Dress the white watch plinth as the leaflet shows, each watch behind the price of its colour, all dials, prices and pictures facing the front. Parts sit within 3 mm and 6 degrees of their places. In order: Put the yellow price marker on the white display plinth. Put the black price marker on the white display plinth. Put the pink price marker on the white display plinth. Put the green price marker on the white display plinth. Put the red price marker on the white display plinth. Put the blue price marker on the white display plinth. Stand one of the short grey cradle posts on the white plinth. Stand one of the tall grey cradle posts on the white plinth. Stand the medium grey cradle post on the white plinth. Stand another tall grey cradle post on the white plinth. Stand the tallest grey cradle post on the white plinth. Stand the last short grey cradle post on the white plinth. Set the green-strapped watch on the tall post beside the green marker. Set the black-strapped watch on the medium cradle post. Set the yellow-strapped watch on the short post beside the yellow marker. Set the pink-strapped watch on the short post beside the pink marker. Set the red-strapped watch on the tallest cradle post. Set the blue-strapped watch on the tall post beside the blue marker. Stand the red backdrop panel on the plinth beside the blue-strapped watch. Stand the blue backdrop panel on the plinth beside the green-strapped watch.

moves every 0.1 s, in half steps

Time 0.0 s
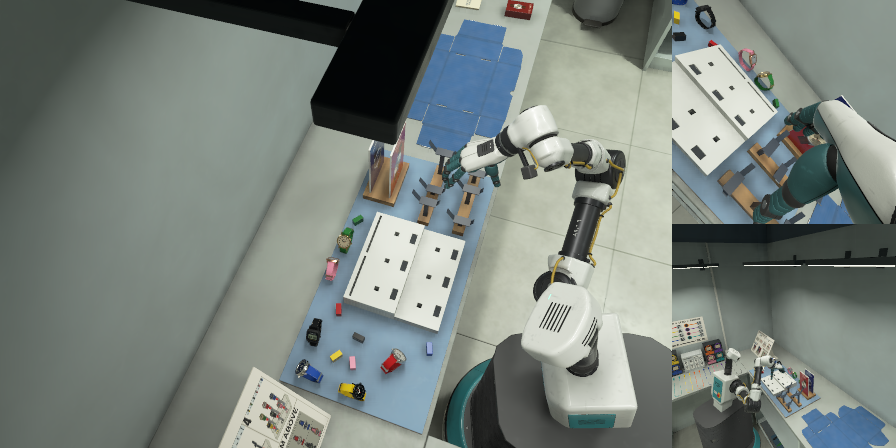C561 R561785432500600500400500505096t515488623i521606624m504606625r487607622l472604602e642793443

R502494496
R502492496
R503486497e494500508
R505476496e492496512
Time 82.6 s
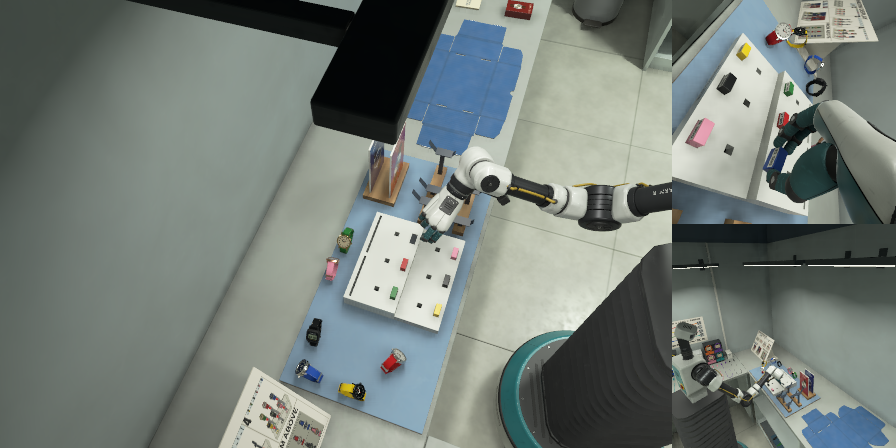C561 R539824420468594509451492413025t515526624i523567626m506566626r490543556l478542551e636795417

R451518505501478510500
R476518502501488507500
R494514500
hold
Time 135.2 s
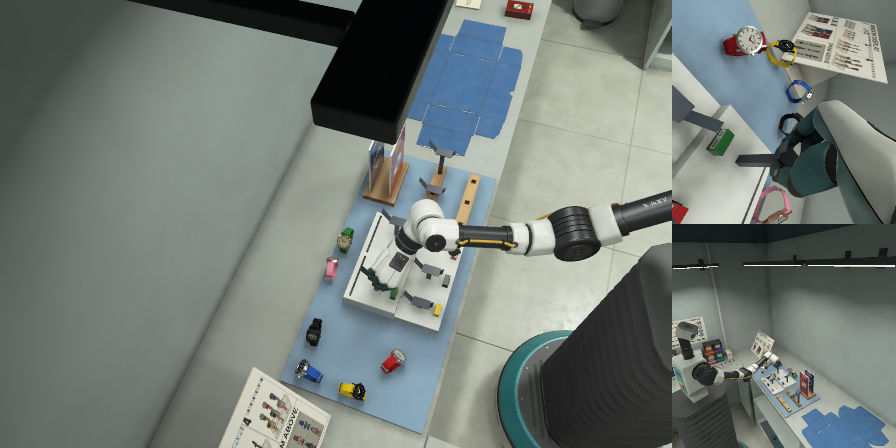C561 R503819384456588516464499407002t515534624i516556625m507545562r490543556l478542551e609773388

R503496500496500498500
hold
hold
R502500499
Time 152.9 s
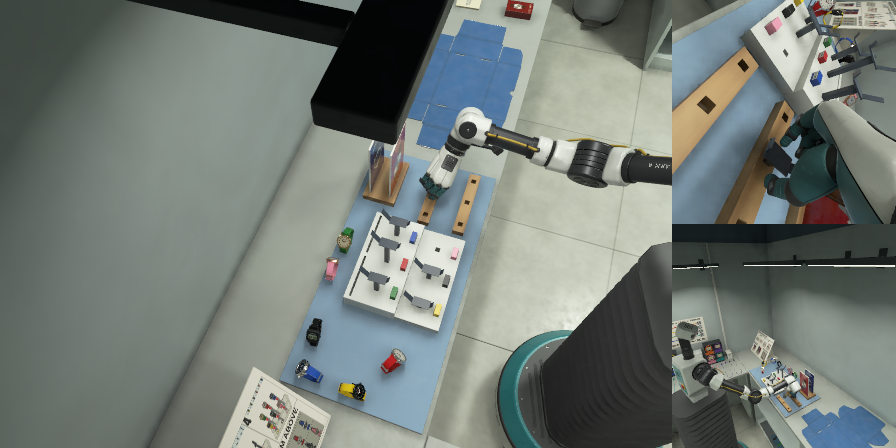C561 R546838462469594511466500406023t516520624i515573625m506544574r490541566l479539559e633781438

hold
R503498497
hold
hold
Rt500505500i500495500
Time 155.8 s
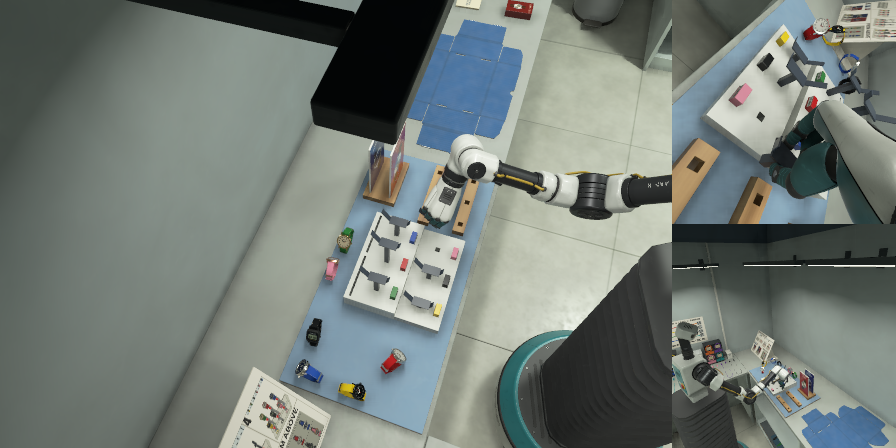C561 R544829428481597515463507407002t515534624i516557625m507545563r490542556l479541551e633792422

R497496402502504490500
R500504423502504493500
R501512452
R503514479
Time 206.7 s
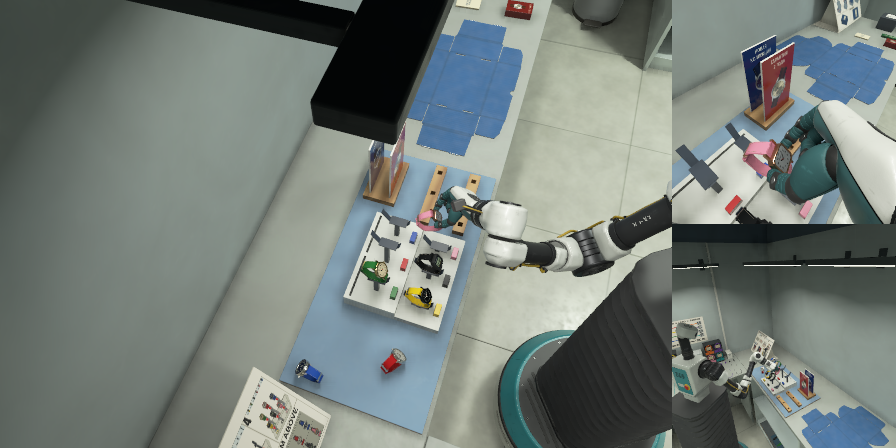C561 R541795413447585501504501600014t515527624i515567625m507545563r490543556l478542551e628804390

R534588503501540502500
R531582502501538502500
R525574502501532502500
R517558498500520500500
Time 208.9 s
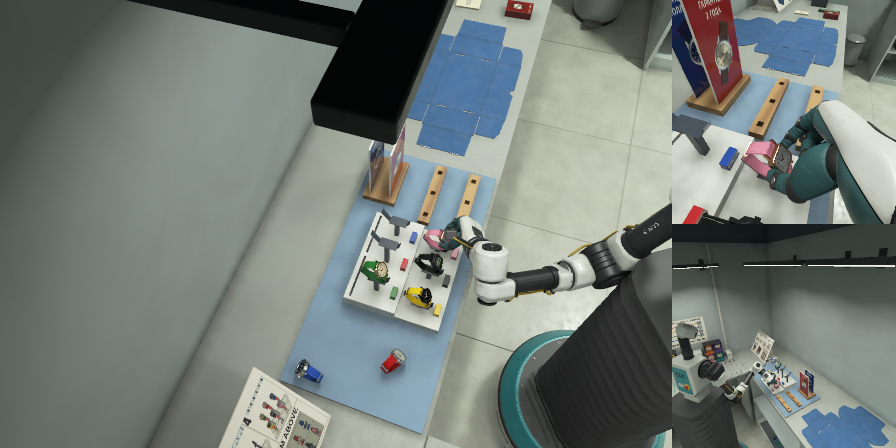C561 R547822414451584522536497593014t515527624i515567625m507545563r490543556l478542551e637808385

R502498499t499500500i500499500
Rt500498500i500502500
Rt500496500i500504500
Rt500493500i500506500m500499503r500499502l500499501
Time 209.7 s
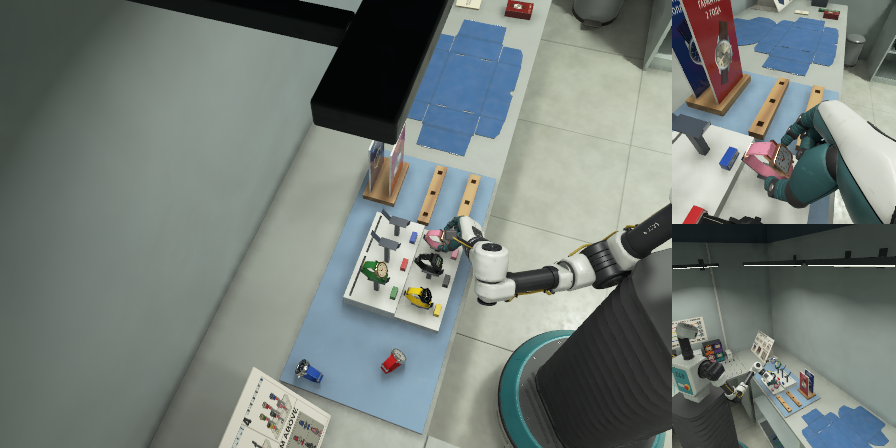C561 R547822414451584522536497593026t514518624i515575625m507543571r490541561l478540556e637808385

Rm499501504r500499504
Rr500501503
Rr500500502l501500501
Rr500500502l501500501
R503488497500498500500t500493500i500507500
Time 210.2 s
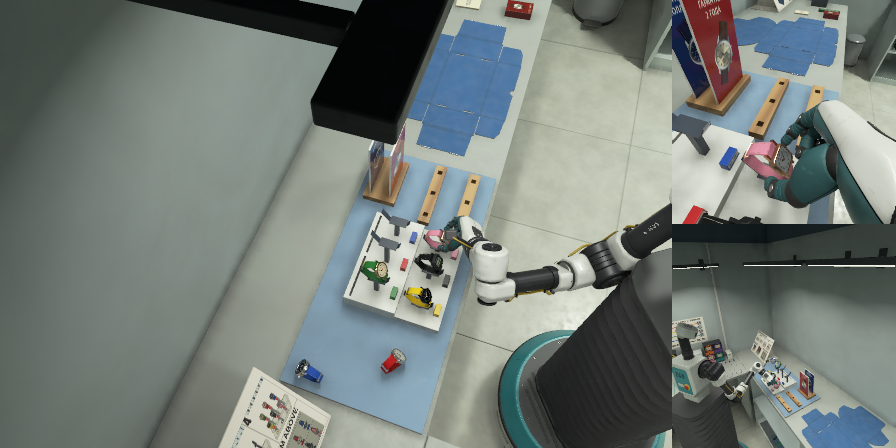C561 R547822414451584522536497593026t514518624i515575625m506543574r490540565l479539559e637808385

R502472499
R500460500500486497500
R496454498502466490500
R496458493504450486500t501499500
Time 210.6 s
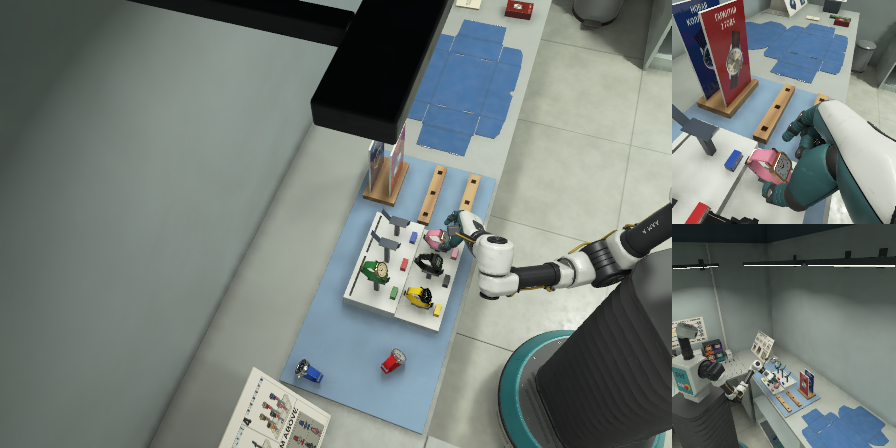C561 R547817414451585518529497596036t514512624i515582625m506544574r490541566l479539559e637808387

R491462487504440486500
R486468478504436486500
R482472470505434485500
R480476464507434486500
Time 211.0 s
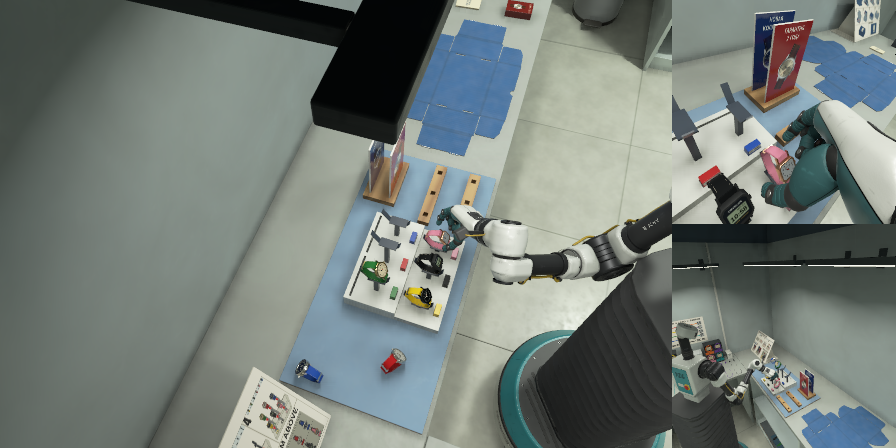C561 R544810409458591498479493598037t515511624i515582625m506544574r490541566l479539559e639809391

R477482461508434488500
R478486459512434490500
R476486457513434491500
R476488454515434493500
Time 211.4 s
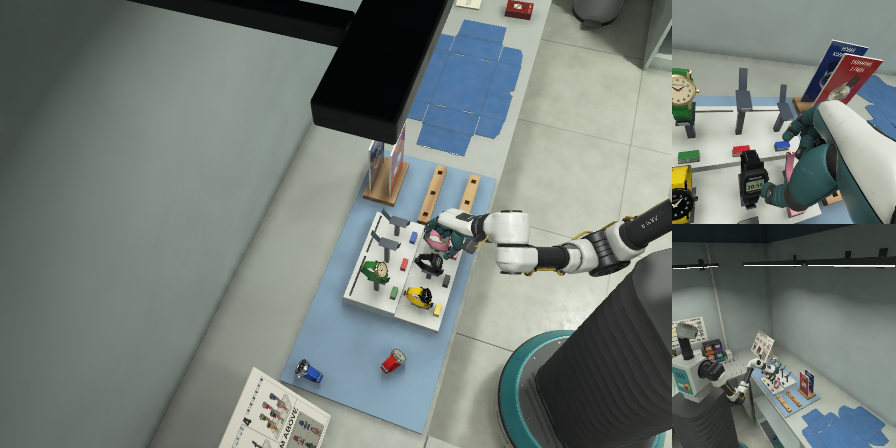C561 R540807402468594488441490580037t515511624i515582625m506544574r490541566l479539559e637808393

R474490451515434495500
R474494448516434497500
R476496447517434498500
R478498447518434500500
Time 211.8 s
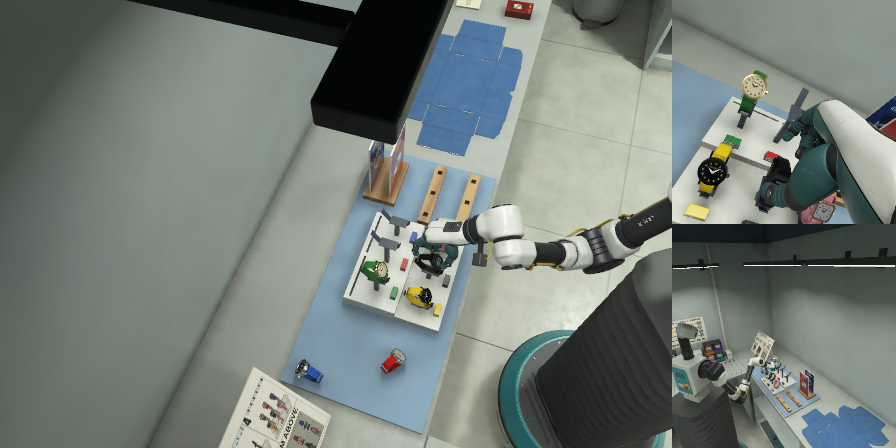C561 R534806390479597486408485537037t515511624i515582625m506544574r490541566l479539559e634807394

R477498446520434501500
R477498446521436503500
R479500445521436506500
R480502446521436509500
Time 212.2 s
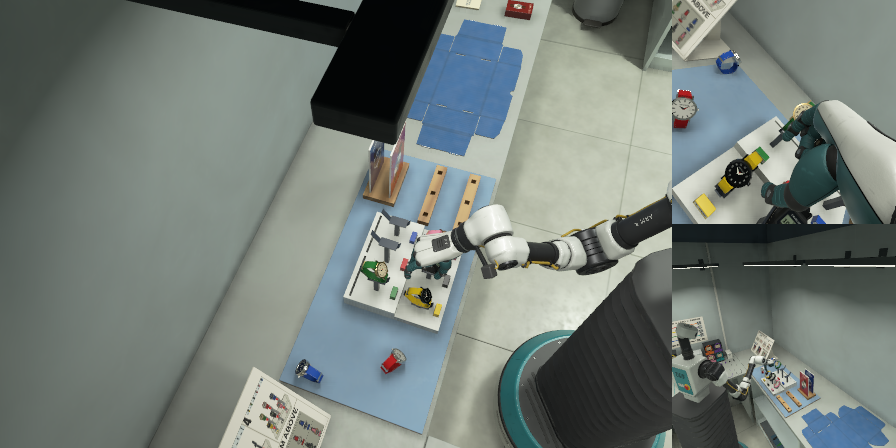C561 R529807379483598492402482489037t515511624i515582625m506544574r490541566l479539559e629804392

R483504446521436509500
R483504446521436509500
R483506446519434510500
R485508449518436511500
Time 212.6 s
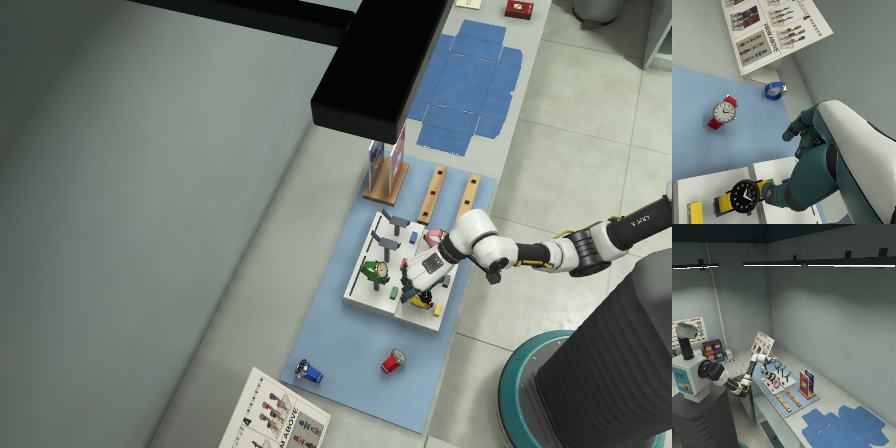C561 R525808370479598497416481448037t515511624i515582625m506544574r490541566l479539559e623801390

R487510451518436511500
R488510452517434514500
R488512455516434515500
R488516458513436515500
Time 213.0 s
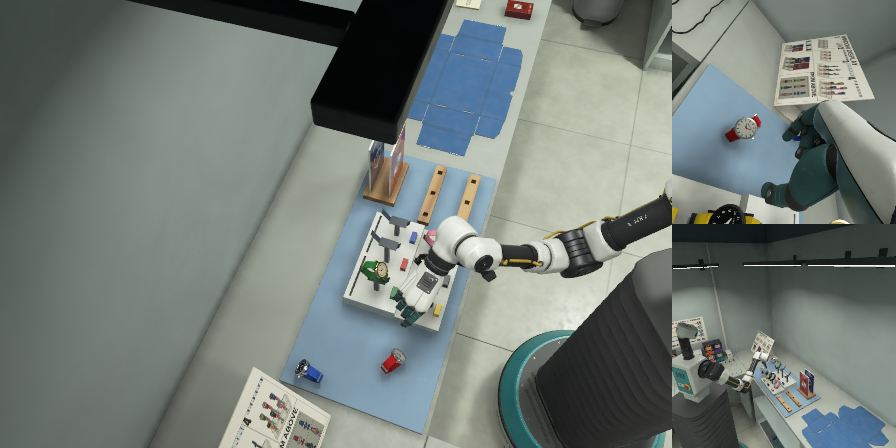C561 R521811359471596498456484411037t515511624i515582625m506544574r490541566l479539559e617797388

R488518458513434515500
R490520461512434516500
R489520462510434518500
R490522464509434516500
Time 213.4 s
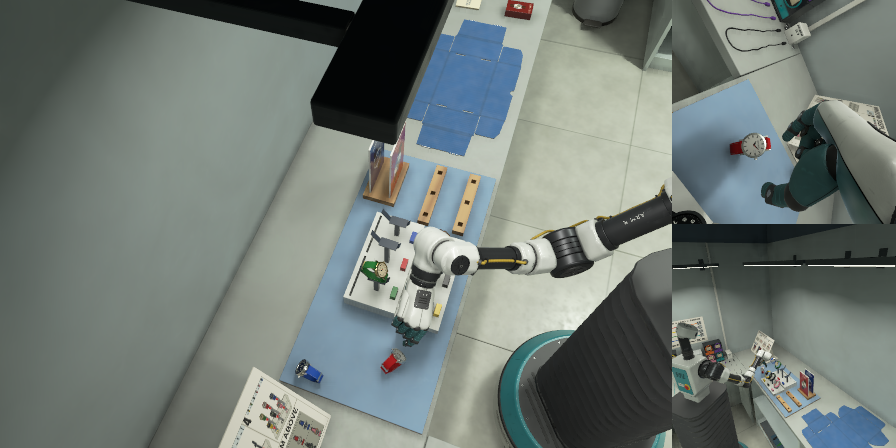C561 R518816350463592489504490401037t515511624i515582625m506544574r490541566l479539559e609790385

R490522464507436518500
R491524468504438517500
R491526471504442517500
R493522477503452513500
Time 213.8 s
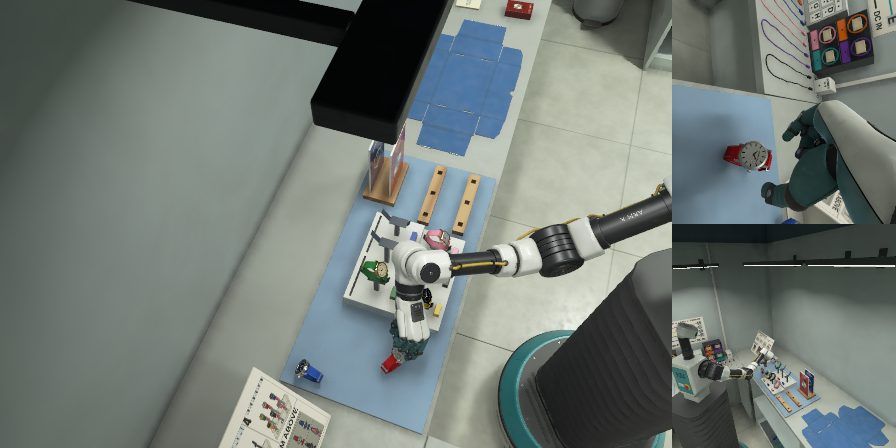C561 R515821343459588475547497412037t515511624i515582625m506544574r490541566l479539559e599778381

R497518484502468509500
R502512493501484504500
R503506497501494502500
R504498499
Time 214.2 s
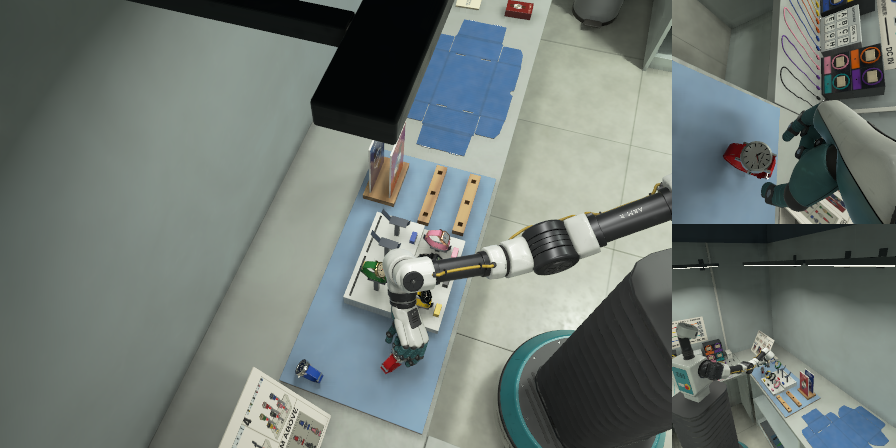C561 R514825341460587470560500420037t515511624i515582625m506544574r490541566l479539559e594769378

hold
hold
hold
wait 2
R504494499
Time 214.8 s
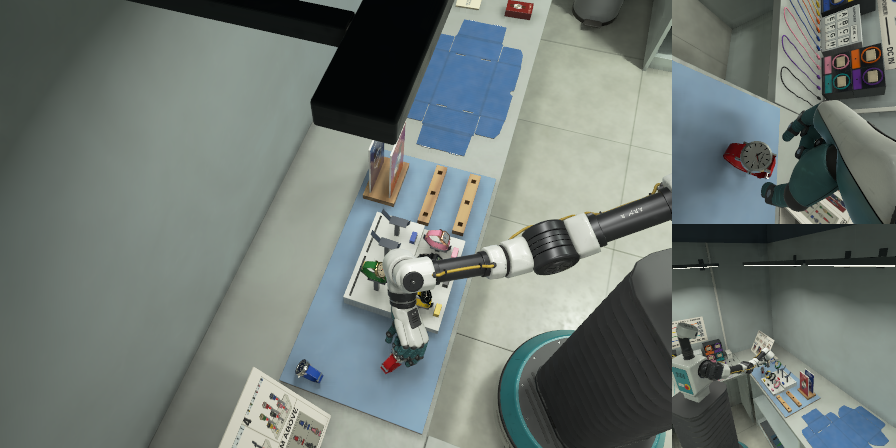C561 R514825341460587470560500420037t515511624i515582625m506544574r490541566l479539559e594769378

R506494500
hold
hold
hold
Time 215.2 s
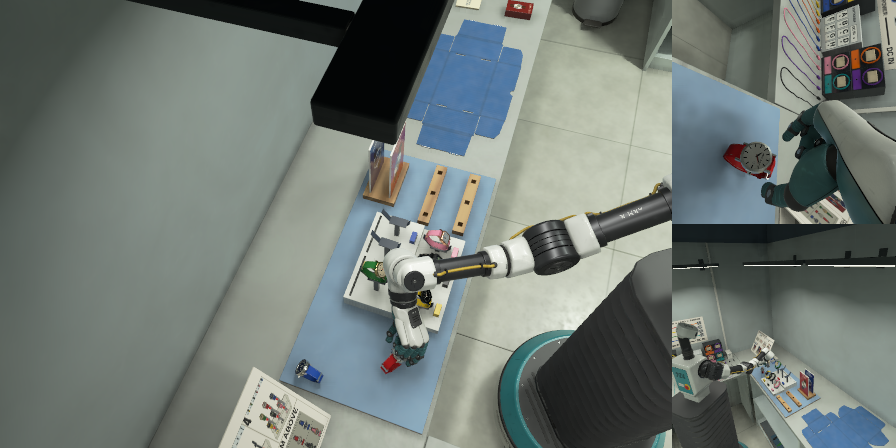C561 R515825341460587470560500420037t515511624i515582625m506544574r490541566l479539559e594770378

R503488497
R503484497
R503492497
R504506499
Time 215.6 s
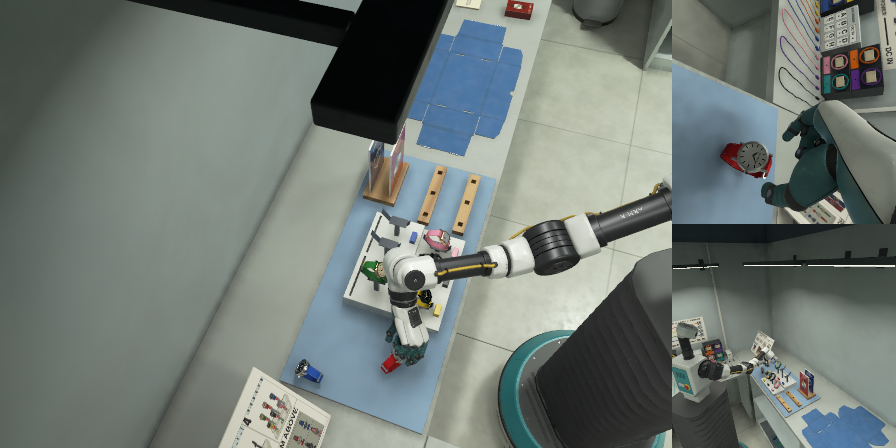C561 R515824341460587470560500420037t515511624i515582625m506544574r490541566l479539559e595770378

R504508499
hold
hold
hold
R504486499
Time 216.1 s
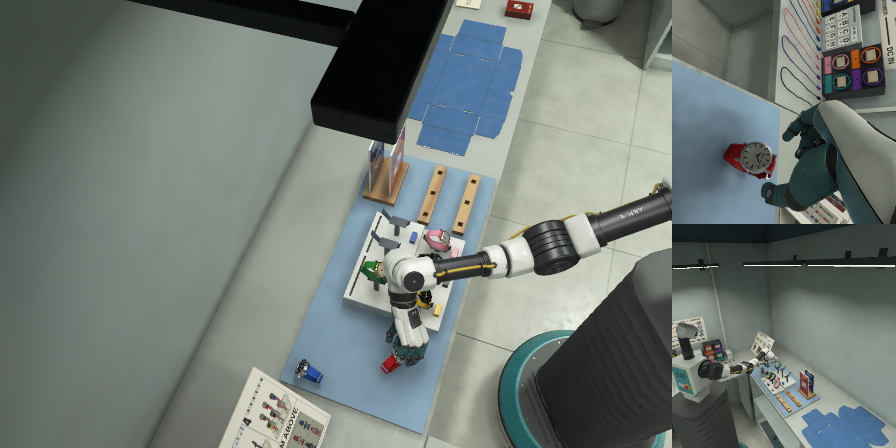C561 R515825341460587470560500420037t515511624i515582625m506544574r490541566l479539559e594769378

R504480499
R504492499
R504508499
R503508497
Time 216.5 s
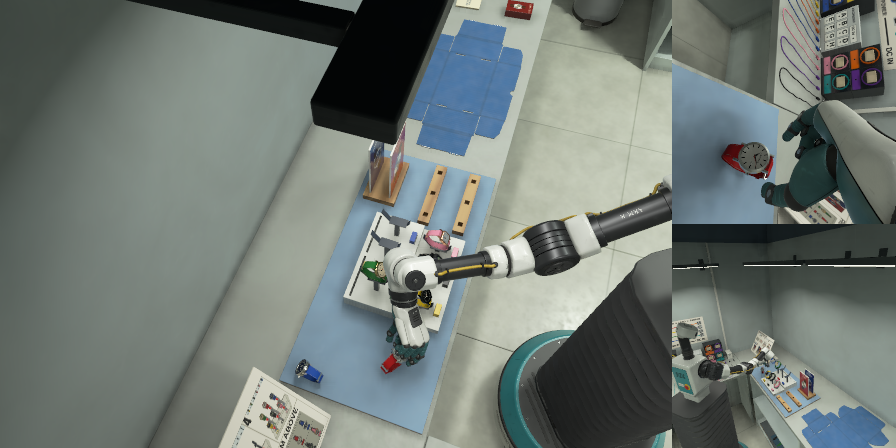C561 R515824341460587470560500420037t515511624i515582625m506544574r490541566l479539559e595770378

R503500497
hold
hold
R503488500
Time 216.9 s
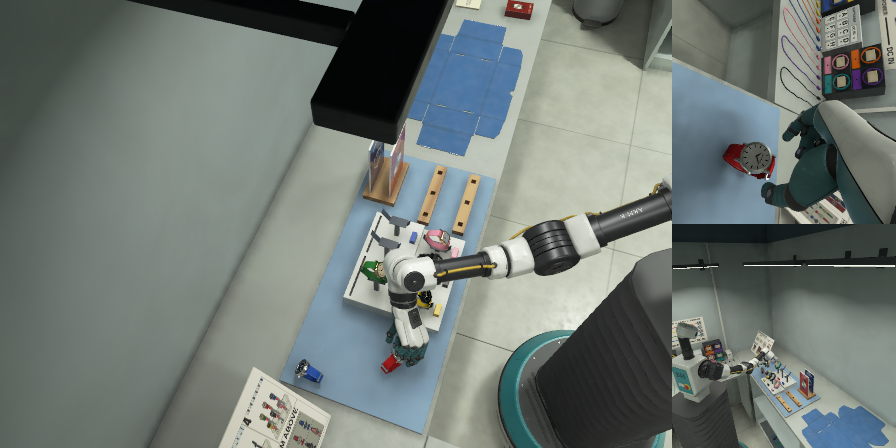C561 R515825341460587470560500420037t515511624i515582625m506544574r490541566l479539559e594770378

R503482500
R504492499
R504508499501502502500
R504508499
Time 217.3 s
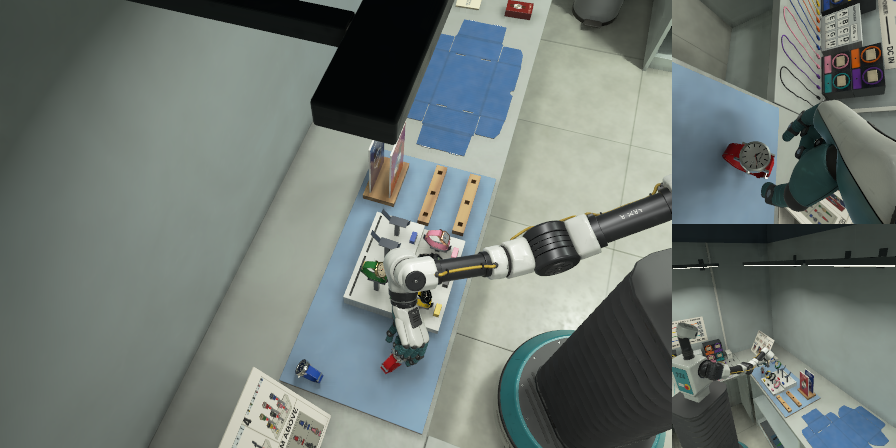C561 R515825341460587471559501420037t515511624i515582625m506544574r490541566l479539559e595770378

hold
hold
hold
R509496498 B502500500
R514496498 B505499500
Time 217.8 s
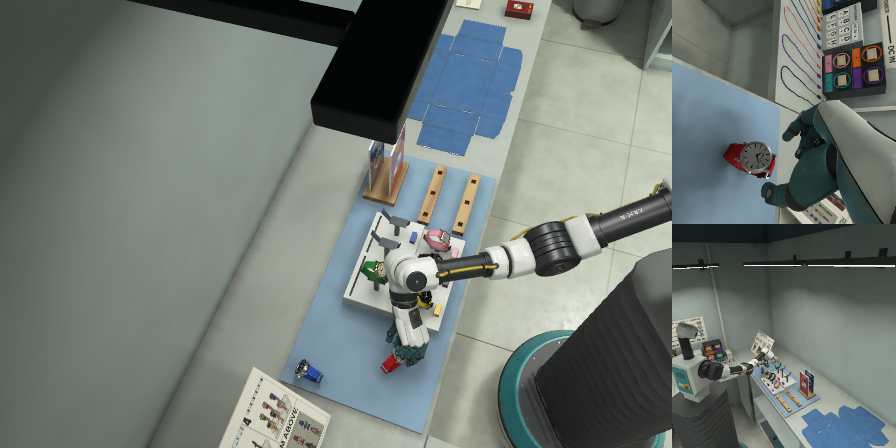C561 R515824341459587471559501419037t515511624i515582625m506544574r490541566l479539559e595772378

R521498497 B508498500
R526500499 B511497500
R526498499 B513497500
R524498500 B512497500
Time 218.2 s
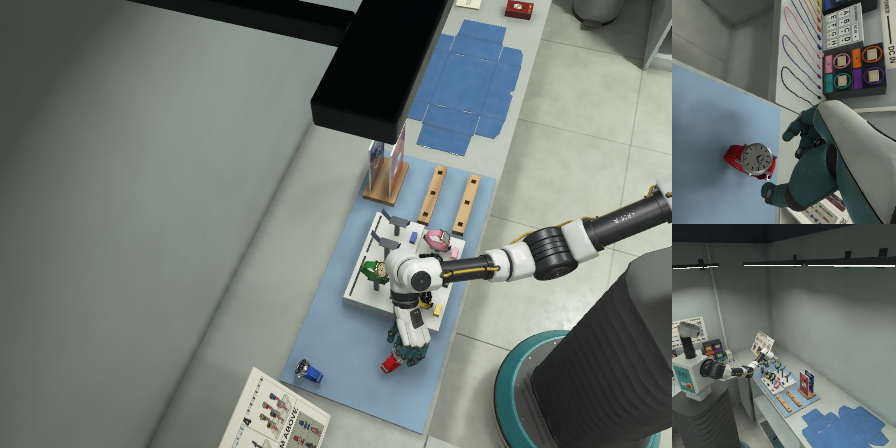C561 R515825341459587471559501419037t515511624i515582625m506544574r490541566l479539559e596779379

R523496499 B510497500
R521496497 B508498500
R514494498
hold
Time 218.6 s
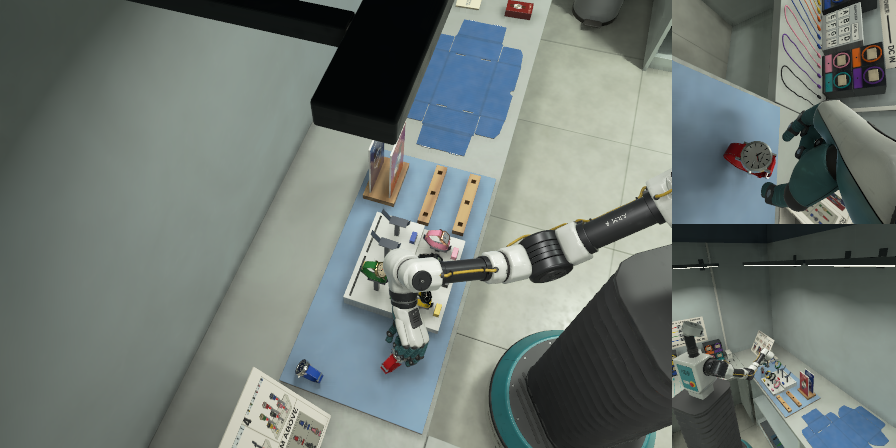C561 R515825341459587471559501419037t515511624i515582625m506544574r490541566l479539559e596784380

hold
hold
hold
hold
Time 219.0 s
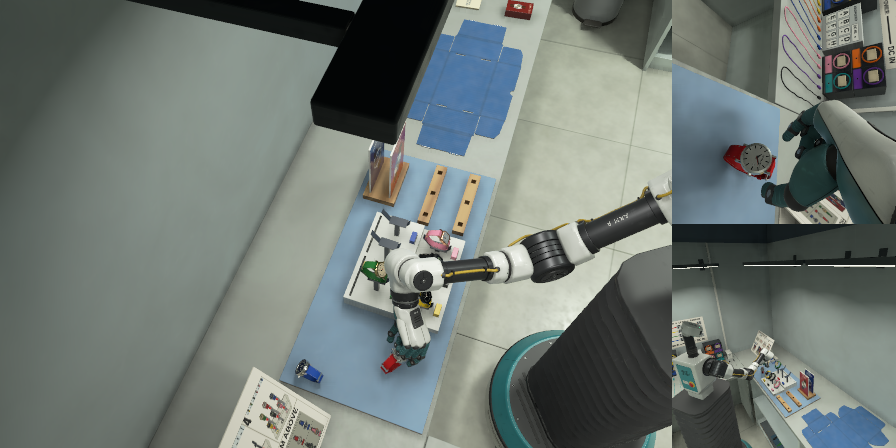C561 R515825341459587471559501420037t515511624i515582625m506544574r490541566l479539559e596783380

R499514498
R499530498499500498500
R500536497
R502530499
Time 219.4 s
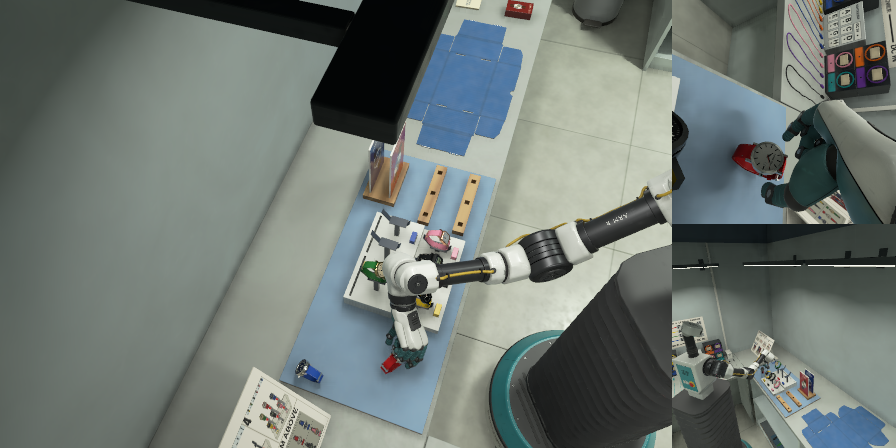C561 R515830341460587470559500420037t515511624i515582625m506544574r490541566l479539559e595782380

R502522499
R502512499
hold
R504498499
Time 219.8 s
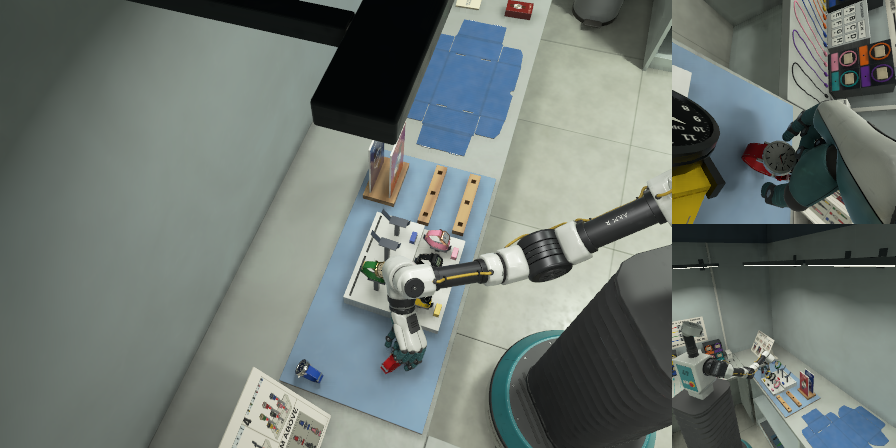C561 R514834341460587470559500420037t515511624i515582625m506544574r490541566l479539559e594782379

hold
hold
Rt500505500i500495500
hold
